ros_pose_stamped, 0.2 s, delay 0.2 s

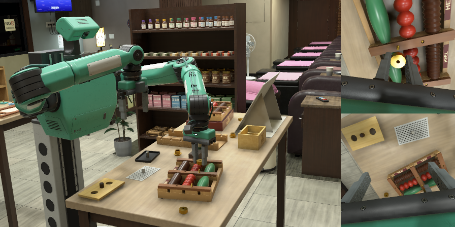R 489 -110 271, 0 0 -100, 0 100 0, 110. L 702 -16 90, 0 0 -100, -100 4 0, 26. Base. Camera 1423 -1167 608, -57 78 -24, 81 58 -5
right_pose: {position: {x: 0.4891, y: -0.1105, z: 0.2709}, orientation: {x: 0.000, y: -1.000, z: 0.000, w: 0.001}}
right_gripper: {position: 0.1100}
left_pose: {position: {x: 0.7016, y: -0.0157, z: 0.0898}, orientation: {x: -0.691, y: 0.723, z: 0.000, w: 0.000}}
left_gripper: {position: 0.0259}
base: {forward: 0.0000, left: 0.0000, turn_left: 0.000}

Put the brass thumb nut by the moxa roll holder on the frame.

right_pose: {position: {x: 0.4892, y: -0.1106, z: 0.2708}, orientation: {x: 0.000, y: -1.000, z: 0.001, w: 0.001}}
left_pose: {position: {x: 0.7026, y: -0.0242, z: 0.0832}, orientation: {x: -0.691, y: 0.723, z: 0.000, w: 0.000}}
left_gripper: {position: 0.0000}
